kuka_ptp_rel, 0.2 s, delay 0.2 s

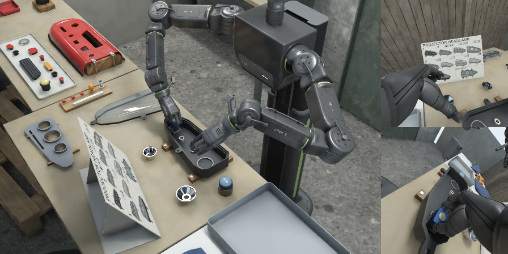R joints 87 58 -114 111 110 -38 -53, 415 -152 70, 0 1 -100, 1 100 1, 29, tips 16 17 105, 22 59 105, 6 59 105, -9 36 47, -18 35 42. L joints 48 60 -37 122 69 -66 62, 502 170 262, -1 -55 -84, -100 0 1, 81, tips 13 10 103, 18 -89 104, 3 -90 105, -11 -90 102, -24 -88 86. Torso joints 773. Base. Camera 1158 1053 1311, -42 -61 -67, -81 58 -3

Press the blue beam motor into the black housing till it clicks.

R: PTP_REL {A1 0.02, A2 -0.04, A3 -0.24, A4 -0.16, A5 0.21, A6 0.15, A7 -0.32}
R: GRIP(14.6)
